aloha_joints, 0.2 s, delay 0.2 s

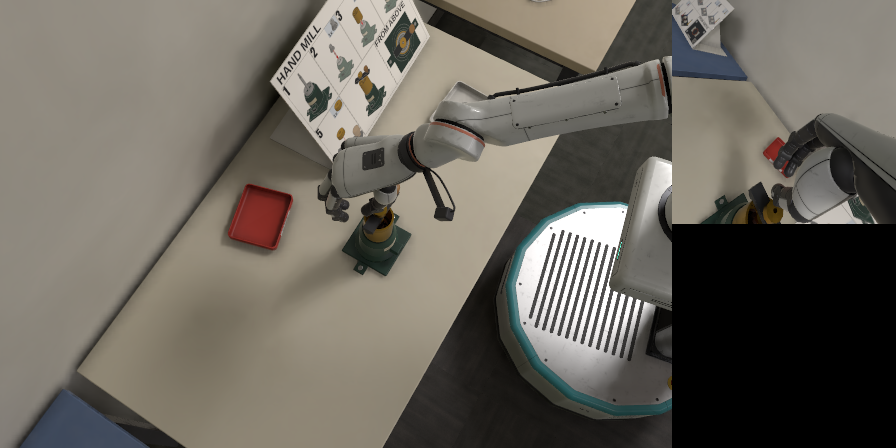R joints -21 18 95 -8 31 -5, 697 276 1006, 5 5 -100, 94 33 7, 21, tips 19 50 175, 34 92 178, 9 92 178, -14 57 94, -30 55 84. Torso joints 463. Camera 539 695 2119, 16 -32 -94, -93 -36 -3
[-0.374, 0.311, 1.651, -0.137, 0.536, -0.085, 0.15, 0.019, 0.050, 0.175, 0.034, 0.092, 0.178, 0.009, 0.092, 0.178, -0.014, 0.057, 0.094, -0.030, 0.055, 0.084, 0.463]

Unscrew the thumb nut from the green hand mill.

[-0.376, 0.232, 1.763, -0.133, 0.500, -0.065, 0.23, 0.024, 0.038, 0.177, 0.034, 0.092, 0.178, 0.009, 0.092, 0.178, -0.014, 0.057, 0.094, -0.030, 0.055, 0.084, 0.463]
